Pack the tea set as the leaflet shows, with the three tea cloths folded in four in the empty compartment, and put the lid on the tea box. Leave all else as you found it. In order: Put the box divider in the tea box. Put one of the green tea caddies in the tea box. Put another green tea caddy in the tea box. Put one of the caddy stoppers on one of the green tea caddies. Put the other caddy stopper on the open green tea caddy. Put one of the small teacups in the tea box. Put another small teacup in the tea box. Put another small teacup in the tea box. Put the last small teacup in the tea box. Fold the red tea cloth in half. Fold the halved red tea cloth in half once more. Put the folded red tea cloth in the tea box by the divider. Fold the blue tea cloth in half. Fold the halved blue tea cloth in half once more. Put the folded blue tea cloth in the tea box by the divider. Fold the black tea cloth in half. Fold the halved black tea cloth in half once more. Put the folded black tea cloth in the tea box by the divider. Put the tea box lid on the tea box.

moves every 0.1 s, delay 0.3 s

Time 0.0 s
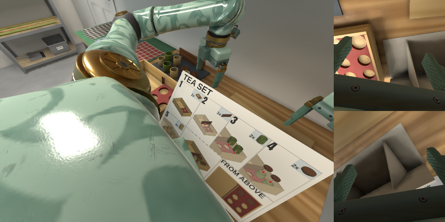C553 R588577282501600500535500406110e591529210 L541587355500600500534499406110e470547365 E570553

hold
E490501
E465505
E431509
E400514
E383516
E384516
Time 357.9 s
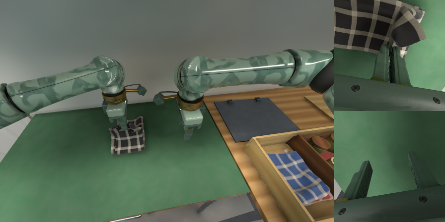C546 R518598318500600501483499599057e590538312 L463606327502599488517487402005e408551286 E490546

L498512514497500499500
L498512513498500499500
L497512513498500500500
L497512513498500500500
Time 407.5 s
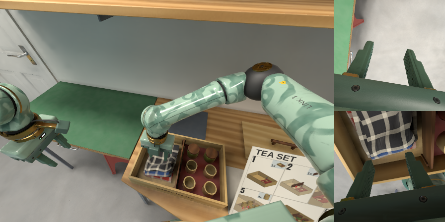C547 R489631308500600493599499483049e556551325 L416602290500600500489500401049e369550235 E484547

E447510
hold
hold
hold
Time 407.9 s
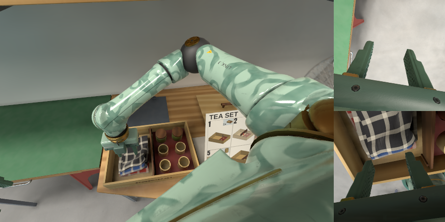C552 R460629298503600493597499523049e514549339 L400600252500600500529500404049e378549183 E461551

hold
hold
hold
R502500504500498500500
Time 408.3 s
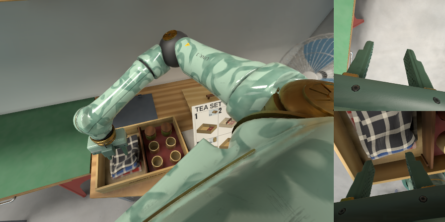C552 R456629295503600493596499528049e508549340 L399600246500600500534500406049e381548176 E458552

R504499510500497500500
R508499520501494501500
R510499529501491501500
R513499536501488501500
R515499540501487501500
R516500543501486501500
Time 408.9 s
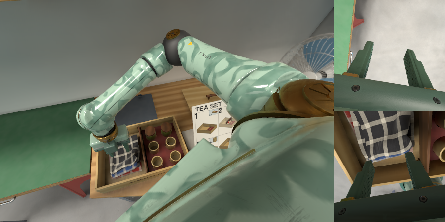C552 R458629301503600494594500535049e514549343 L399600246500600500534500406049e381548176 E458552

R516500544501486500500
R516499544501486500500
R515498543502486501497
R516499543502486501500
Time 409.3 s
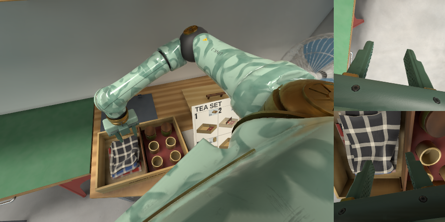C552 R464629318502600495585501552049e526549348 L399600246500600500534500406049e381548176 E458552

R516499543501486501500
R515499543501486501500
R515499543502486501500
R516499542502486501500
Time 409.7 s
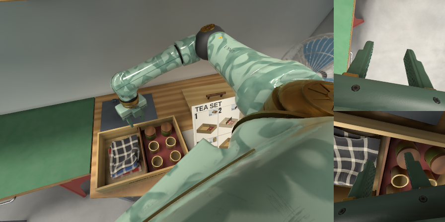C552 R470628337502600497573500569046e538549350 L399600246500600500534500406049e381548176 E458552

R517499542501486501500
R521500538501485500500
R526501533501485500500
R531501527501485500500
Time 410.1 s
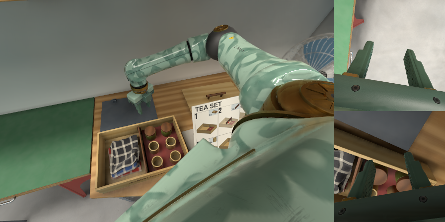C552 R477628355501600499557501582046e546550350 L399600246500600500534500406049e381548176 E458552

R536502522501485501500
R541503518501485500500
R542503517500485500500
R542503516500485500500
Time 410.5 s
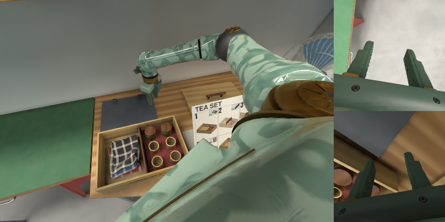C552 R488628368500600500538500592046e556551350 L399600246500600500534500406049e381548176 E458552

R542503516500485500500
R543503516500485500500
R543503516500485499500
R542503516500485499500
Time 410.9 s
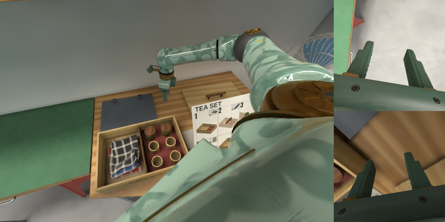C552 R505630375500600500517500599046e569551347 L399600246500600500534500406049e381548176 E458552

R542503516500486500500
R543504516500486500500
R543504516500487500500
R542505515501490500500
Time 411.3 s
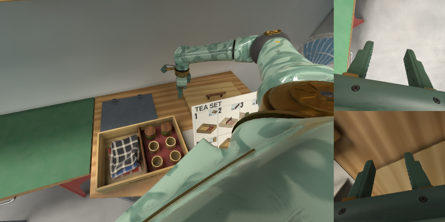C552 R523631382500600500495500600046e580551343 L399600246500600500534500406049e381548176 E458552

R543507513501493500500
R543509513
R543510513500499499500
R542510512
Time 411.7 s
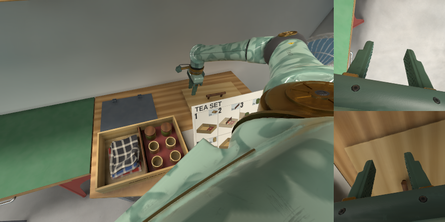C552 R541633389500600500479500598046e587550339 L399600246500600500534500406049e381548176 E458552

R543510511
R543510511
R542510511
R538509511
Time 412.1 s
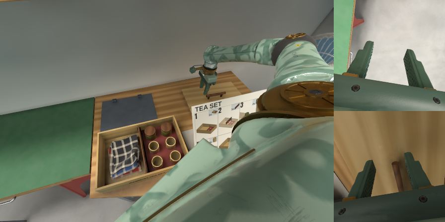C552 R559638394500600500477500597046e590551337 L399600246500600500534500406049e381548176 E458552

R532508509e495504503
R523505506
R515502504
R507501502
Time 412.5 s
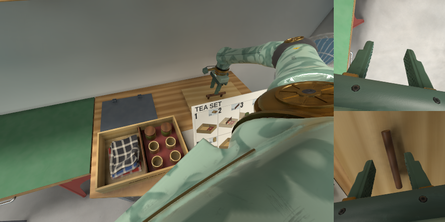C552 R575642399500600500477500597046e589553338 L399600246499600500534500406049e381548176 E458552

hold
hold
R500500499
R500500499500500500497
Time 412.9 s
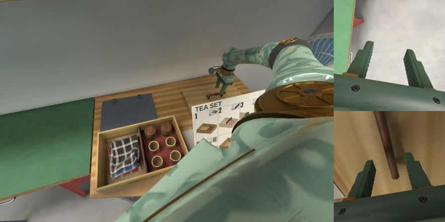C552 R581643401500600500477500597046e588554338 L399600246499600500534500406049e381548176 E458552

R500502499
R498505500500500500497
R497510500
R497513499
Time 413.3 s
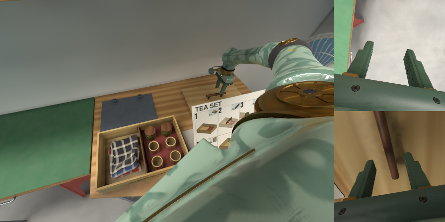C552 R581644401500600500477500597043e588554338 L399600246499600500534500406049e381548176 E458552

R497516498
R496517499500500500496
R497516499
R499515500
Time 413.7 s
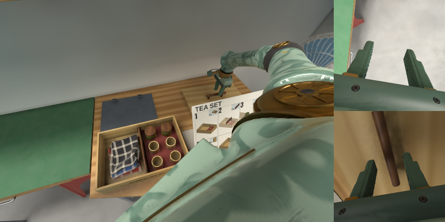C552 R579649401500600500477500597042e585557339 L399600246499600500534500406049e381548176 E458552

R500513499
R500510499
R500506500
R501504500
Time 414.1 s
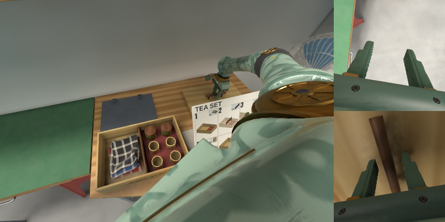C552 R579656400500600500477500597038e581562340 L399600246499600500534500406049e381548176 E458552

hold
hold
hold
R500499500500500500462
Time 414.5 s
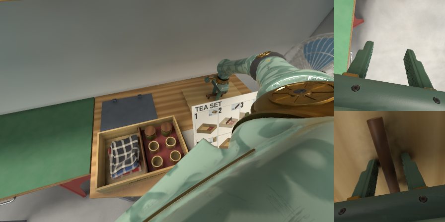C552 R579658400500600500477500597038e580564340 L399600246499600500534500406049e381548176 E458552

hold
hold
hold
hold
hold
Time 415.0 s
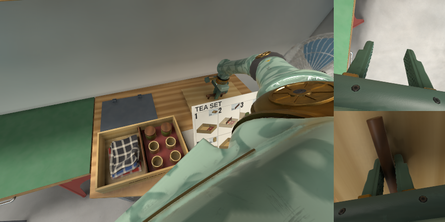C552 R579658400500600500477500597015e580564340 L399600246499600500534500406049e381548176 E458552

R500499500
R500497500
R500494500
R500491500
R500487500
R499483500
R498478499
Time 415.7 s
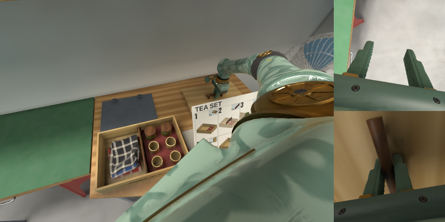C552 R578657400500600500477500597015e581562340 L399600246499600500534500406049e381548176 E458552

R498476499
R497474499
R496473499
R496472499
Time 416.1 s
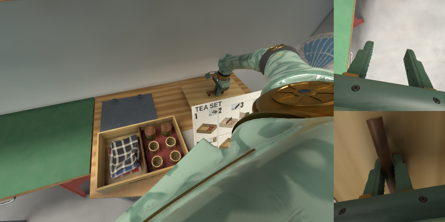C552 R578649400500600500477500597015e586556339 L399600246499600500534500406049e381548176 E458552

R496473499
R496476499
R497479499
R498484499
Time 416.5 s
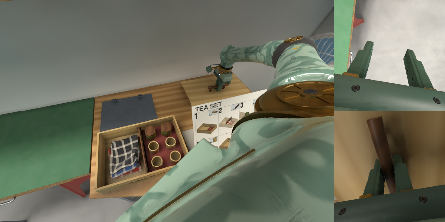C552 R577638400500600500477500597015e591551337 L399600246499600500534500406049e381548176 E458552

R498489499
hold
hold
hold
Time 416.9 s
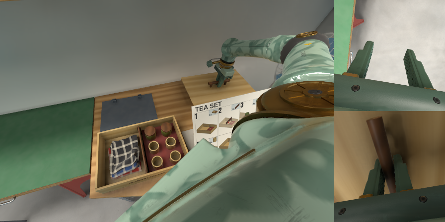C552 R576632400500600500477500597015e593548335 L399600246499600500534500406049e381548176 E458552

R496498498
R490498497
R482498494
R473498492
R466498489
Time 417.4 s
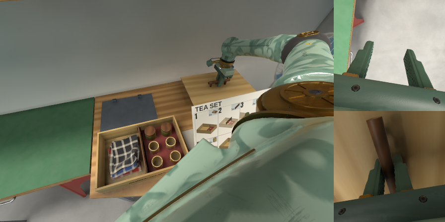C552 R574631399500600500477500597015e593548335 L399600246499600500534500406049e381548176 E458552

R462498488500499501500
R461499487e494498504
R461499487e491499506
R460498487500499500500e489501507
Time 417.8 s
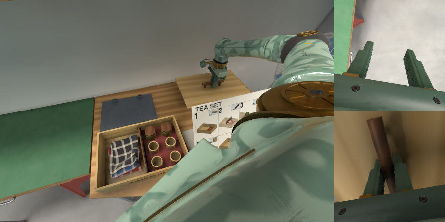C552 R563631396501600500477500597015e592548336 L399600246499600500534500406049e381548176 E458552

R460498487e487502508
R460498487500499501500
R461498488500499501500
R460499487
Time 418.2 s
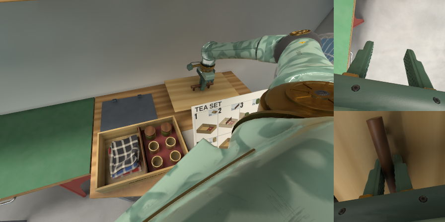C552 R546632390501600500476500597015e587549339 L399600246499600500534500406049e381548176 E458552

R460498487
R460498487500499501500
R460498487
R461498487
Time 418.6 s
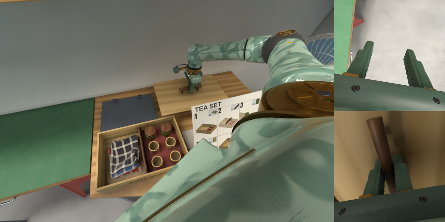C552 R529632385500600500476500597015e580551343 L399600246499600500534500406049e381548176 E458552

R461498487500499500500
R460498487e472502509
R461499487e471501508
R462498487500499501500e471502507
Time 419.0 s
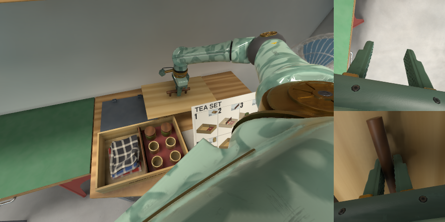C552 R513632380500600500475500597015e570553346 L399600247499600500534500406049e381548176 E458552

R464498486
R466498486
R467498486500499500500
R467498485
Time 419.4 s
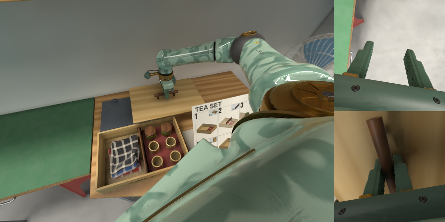C552 R496631374500600500474500597015e559553349 L399600246499600500534500406049e381548176 E458552

R467498485
R468498485
R468498485
R468498485500499501500
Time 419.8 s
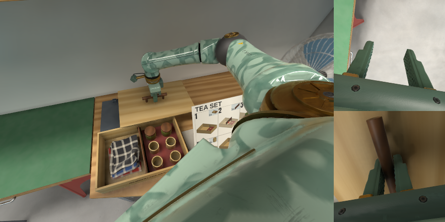C552 R482631368500600500473500596015e547555349 L399600246499600500534500406049e381548176 E458552

R468498485
R471499484
R474498482
R482498480e482497497
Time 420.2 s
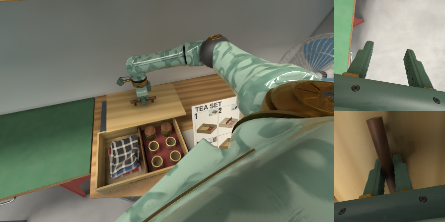C552 R469631363500600500473500596015e535556348 L399600246499600500534500406049e381548176 E458552

R489498477
R496498473
R501498471499499500500
R503499471
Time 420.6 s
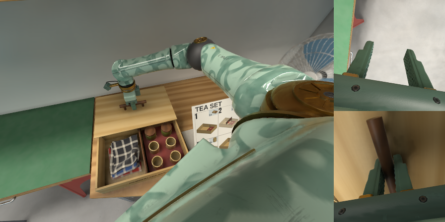C552 R459632355500600501473500596015e528556347 L399600246499600500534500406049e381548176 E458552

R504499471
R505499471
R506498472
R508498474
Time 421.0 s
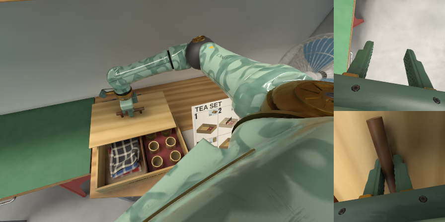C552 R459632343500600500472500596015e528556347 L399600246500600500534500406049e381548176 E458552

R509499475
R509499475
R509499475
R510499475
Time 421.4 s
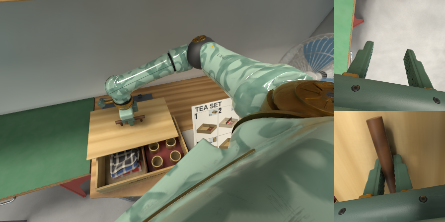C552 R462632332500600500472500596015e529556347 L399600246500600500534500406049e381548176 E458552

R510499476
R510499477
R509500478
R509500481
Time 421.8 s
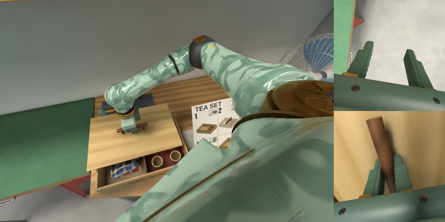C552 R466633321500600500472500596015e530556347 L399600246500600500534500406049e381548176 E458552

R509501484
R509501488
R508502491
R506501495
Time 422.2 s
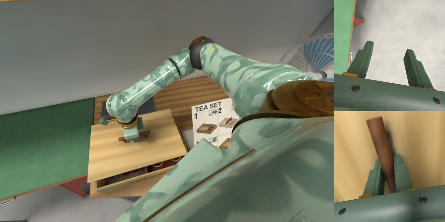C552 R470633313500600500472500596015e529557347 L399600246500600500534500406049e381548176 E458552

R504500497
R502498498
hold
hold
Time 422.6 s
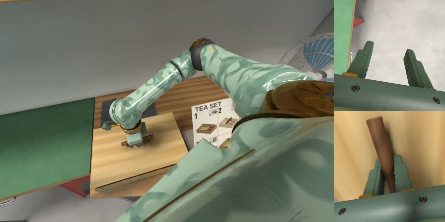C552 R473635310500600500472500596015e530557347 L399600246500600500534500406049e381548176 E458552

hold
R501500500500501500500
R503501499
R504502499500501499500
R504502499
